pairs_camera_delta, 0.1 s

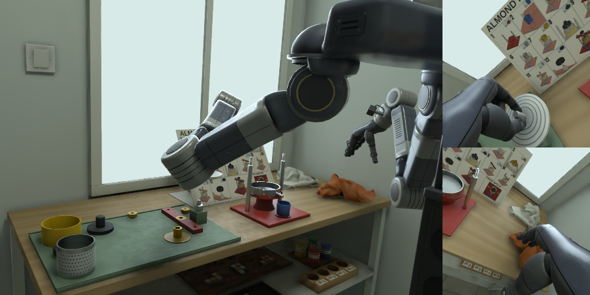R 490 32 1257, -5 98 18, -49 -18 85, 96, tips 15 -12 123, 21 106 124, 4 106 125, -13 107 122, -28 104 102. L -46 63 1146, -6 98 18, 55 18 -82, 2, tips 15 -34 124, 16 -57 126, 7 -45 62, -10 -42 56, -22 -42 51. Base. Camera 452, 6 -98 -18

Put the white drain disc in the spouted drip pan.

R: position x=+0 y=+0 z=+0 | L: position x=+40 y=-33 z=+17 rotation rx=+0.0 ry=+0.1 rz=-0.1 grip=-1 thumb thumb_x=+2 thumb_y=-11 thumb_z=-3 index index_x=+2 index_y=+12 index_z=-4 middle middle_x=+0 middle_y=+0 middle_z=+0 ring ring_x=+0 ring_y=-2 ring_z=-1 little little_x=+0 little_y=+0 little_z=+0 | base forward=+0 left=+0 turn_left=+0.0
